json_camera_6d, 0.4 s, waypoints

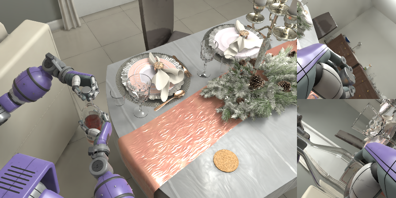R -227 71 1080, -71 -53 45, 70 -55 45, 56, tips 16 10 124, 20 82 125, 3 81 125, -15 83 121. L -207 -6 944, 24 75 -62, -97 18 -15, 3, tips 18 -37 122, 27 -58 124, 6 -51 121, -10 -43 57. Camera 1785, -1 -64 -77
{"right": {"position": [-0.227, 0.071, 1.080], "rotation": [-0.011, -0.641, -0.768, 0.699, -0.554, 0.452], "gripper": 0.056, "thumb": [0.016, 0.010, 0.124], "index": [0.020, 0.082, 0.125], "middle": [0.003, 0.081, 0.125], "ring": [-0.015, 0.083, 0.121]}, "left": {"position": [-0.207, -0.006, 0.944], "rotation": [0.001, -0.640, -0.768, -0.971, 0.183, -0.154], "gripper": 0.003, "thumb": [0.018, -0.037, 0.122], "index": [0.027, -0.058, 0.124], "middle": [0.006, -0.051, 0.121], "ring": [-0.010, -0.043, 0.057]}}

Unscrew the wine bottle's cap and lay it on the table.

{"right": {"position": [-0.228, 0.071, 1.080], "rotation": [-0.015, -0.641, -0.768, 0.702, -0.554, 0.449], "gripper": 0.042, "thumb": [0.018, 0.049, 0.115], "index": [0.020, 0.058, 0.121], "middle": [0.004, 0.069, 0.122], "ring": [-0.014, 0.075, 0.121]}, "left": {"position": [-0.206, -0.003, 0.940], "rotation": [-0.009, -0.641, -0.768, -0.971, 0.190, -0.147], "gripper": 0.000, "thumb": [0.019, -0.068, 0.106], "index": [0.020, -0.038, 0.116], "middle": [0.006, -0.045, 0.118], "ring": [-0.010, -0.043, 0.057]}}
